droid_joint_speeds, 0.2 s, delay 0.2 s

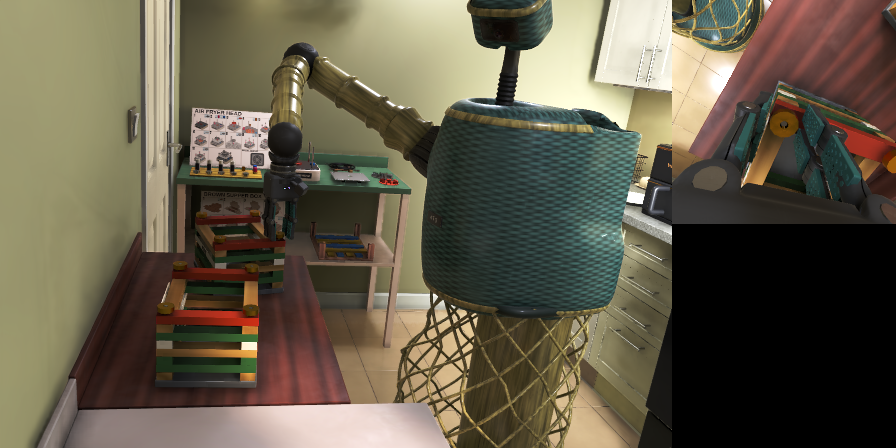R joints 131 51 48 134 103 68 -25, 527 -197 167, 1 1 -100, 99 10 1, 37. Torso joints 674. Base. Camera 990 1165 626, -40 -87 -29, -92 39 9

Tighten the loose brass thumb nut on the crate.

[-0.13, 0.08, 0.16, 0.00, -0.03, 0.10, -1.90, 0.67, -0.001, 0.000, 0.000, 0.00]
